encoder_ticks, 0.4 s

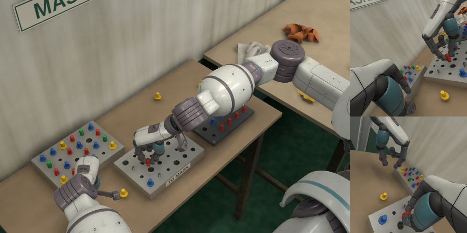R joints 129 -1 -87 97 60 -72 61, 634 371 932, 3 3 -100, 75 66 5, 0, tips 22 44 154, 24 72 156, 9 54 84. L joints 77 101 -43 105 124 -41 -36, 649 567 944, 20 -11 -97, -84 49 -23, 11, tips 21 -36 153, 23 -80 155, 9 -54 93. Torso joints 285. Base. Camera -91 840 2031, 54 -43 -72, -61 -79 1
3520,2041,1064,3148,2728,1234,2744,0,22,44,154,24,72,156,9,54,84,2919,3194,1560,3237,3464,1576,1636,11,21,-36,153,23,-80,155,9,-54,93,285,0,0,2048

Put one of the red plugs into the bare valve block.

3501,2005,1044,3113,2696,1252,2757,0,22,50,152,25,65,154,9,54,84,2919,3195,1558,3238,3466,1579,1634,11,21,-36,153,23,-80,154,8,-54,93,285,0,0,2048
